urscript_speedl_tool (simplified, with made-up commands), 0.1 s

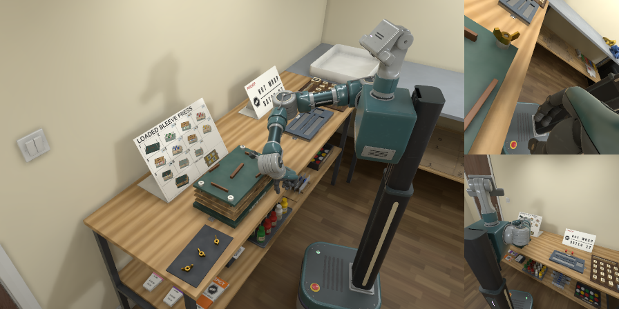R 197 974 1031, 0 100 0, 73 0 68, 26, tips 15 26 125, 23 67 125, 6 67 125, -10 41 65, -21 40 59. Base. Camera 1062, 0 61 79, 100 0 0

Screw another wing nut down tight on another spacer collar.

speedl(in_tool([-0.002, -0.005, 0.001, 0.00, 0.00, 0.00]), a=5)
rq_move(187)
set_thumb([0.000, 0.000, 0.000])
set_index([0.000, 0.000, 0.000])
set_middle([0.000, 0.000, 0.000])
set_ring([0.000, 0.000, 0.000])
set_little([0.000, 0.000, 0.000])
set_base([0.057, 0.172, 0.01])
